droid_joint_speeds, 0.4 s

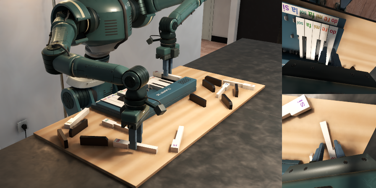R joints 75 50 -75 62 -101 89 -6, 555 -420 36, 0 -1 -100, 29 -96 1, 33. L joints 110 24 -113 121 -82 69 91, 341 60 78, 1 0 -100, 1 100 0, 15. Torso joints 436. Base. Camera 1138 -1120 587, -57 72 -40, 78 62 -1

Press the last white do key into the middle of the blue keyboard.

[0.00, 0.00, 0.00, 0.00, 0.00, 0.00, 0.00, 1.00, -0.03, -0.02, -0.02, -0.01, -0.05, -0.02, 0.02, 1.00, 0.000, 0.000, 0.000, 0.000]
